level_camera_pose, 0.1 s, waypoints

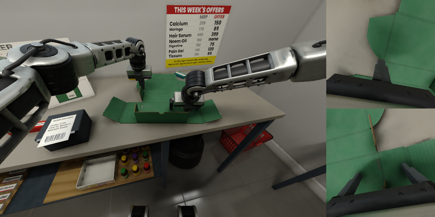R 99 346 391, 0 88 47, 100 0 0, 110. L -112 312 523, 0 98 20, 100 0 -1, 0. Base. Head 0 42. Camera 364, 0 67 74, 100 0 0
R525587348500588547600500500110 L472578381500598520600500499000 B500500500 E500500

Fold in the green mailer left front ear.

R525591348500588548600500500110 L472571373500598518600500499000 E504500
